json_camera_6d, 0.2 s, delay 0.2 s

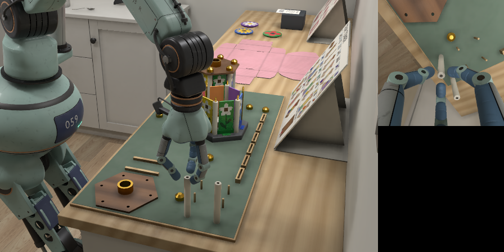R -4 95 924, 0 89 46, 98 -9 17, 26, tips 0 -21 146, 18 10 146, -19 11 147. Base. Camera 634, 0 -89 -46
{"arm": {"position": [-0.004, 0.095, 0.924], "rotation": [-0.190, -0.453, 0.871, 0.982, -0.090, 0.168], "gripper": 0.026, "thumb": [0.000, -0.021, 0.146], "index": [0.018, 0.010, 0.146], "middle": [-0.019, 0.011, 0.147]}, "base": [0.000, 0.000, 0.000]}

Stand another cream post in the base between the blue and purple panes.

{"arm": {"position": [-0.004, 0.142, 0.949], "rotation": [-0.190, -0.452, 0.872, 0.982, -0.090, 0.167], "gripper": 0.026, "thumb": [0.000, -0.021, 0.146], "index": [0.018, 0.011, 0.146], "middle": [-0.019, 0.011, 0.147]}, "base": [0.000, 0.000, 0.000]}
